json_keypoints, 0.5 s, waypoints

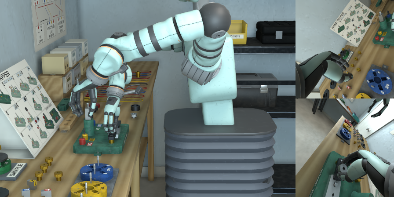R 361 146 65, 0 -2 -100, 34 94 -2, 21, tips 12 24 104, 20 57 105, 5 57 105. L 397 452 216, 0 0 -100, -94 34 0, 19, tips 13 -23 105, 20 -55 105, 5 -55 105. Base. Camera 134 1800 617, 6 -96 -26, -100 -6 -1
{"right": {"points": [361.0, 148.3, 185.1, 354.0, 127.1, 65.4, 367.6, 165.5, 64.8], "thumb": [12.3, 23.8, 104.2], "index": [20.0, 56.9, 105.3], "middle": [5.2, 57.2, 105.2]}, "left": {"points": [397.1, 452.3, 336.4, 379.0, 458.8, 216.4, 415.9, 445.5, 216.5], "thumb": [13.2, -23.5, 104.7], "index": [19.6, -55.2, 105.5], "middle": [5.0, -55.5, 105.5]}, "base": [0.0, 0.0, 0.000]}

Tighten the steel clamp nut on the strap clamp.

{"right": {"points": [361.4, 147.7, 185.2, 348.6, 145.1, 65.2, 374.4, 149.0, 65.2], "thumb": [13.8, 34.6, 101.1], "index": [18.9, 50.6, 103.9], "middle": [5.1, 50.8, 103.3]}, "left": {"points": [396.7, 452.1, 336.7, 378.8, 458.6, 216.6, 415.7, 445.3, 216.8], "thumb": [13.2, -23.4, 104.7], "middle": [5.0, -56.1, 105.5]}, "base": [0.0, -0.1, 0.000]}
